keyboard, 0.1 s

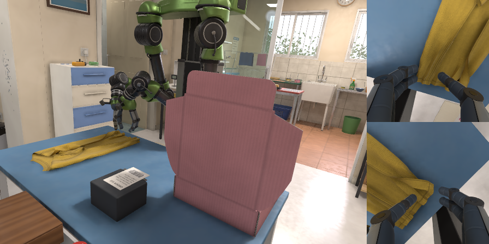R -317 380 1162, 0 100 0, -13 0 99, 43, tips 0 -31 146, 12 29 146, -12 30 146. L -239 347 1041, 0 100 0, -94 0 35, 39, tips 0 28 146, 12 -27 147, -12 -27 147. Base. Camera 1188, 2 28 96, 100 -8 0

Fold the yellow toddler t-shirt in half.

R> d1 f1 w1 L> d5 f7 w8
